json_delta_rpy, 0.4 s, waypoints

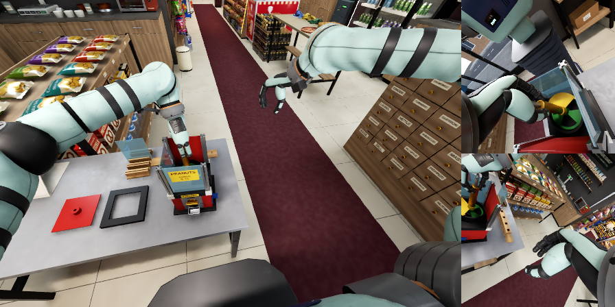R 509 -228 383, 0 0 -100, 86 50 0, 29, tips 12 18 105, 18 60 106, 3 60 105. L 476 48 280, 12 4 -99, 93 35 13, 13, tips 12 -24 104, 18 -51 106, 3 -49 106. Base. Head -12 45. Camera 106 -19 671, 64 -14 -75, -21 -98 1

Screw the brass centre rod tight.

{"right": {"position": {"x": 0.4, "y": 0.5, "z": -0.1}, "grip": 0.37, "thumb": {"thumb_x": 0.1, "thumb_y": 0.0, "thumb_z": 0.0}, "index": {"index_x": 0.0, "index_y": 0.6, "index_z": 0.0}, "middle": {"middle_x": 0.0, "middle_y": -0.3, "middle_z": 0.0}}, "left": {"position": {"x": 0.2, "y": 0.2, "z": -0.6}, "rotation": {"roll": 0.2, "pitch": 0.2, "yaw": -7.6}, "grip": 0.00, "thumb": {"thumb_x": 0.1, "thumb_y": -10.8, "thumb_z": -2.9}, "index": {"index_x": -0.7, "index_y": 12.7, "index_z": -4.6}, "middle": {"middle_x": 0.7, "middle_y": 6.3, "middle_z": -2.7}}, "base": {"forward": 0.1, "left": -0.2, "turn_left": 0.0}, "head": {"pan": 0.1, "tilt": 0.0}}
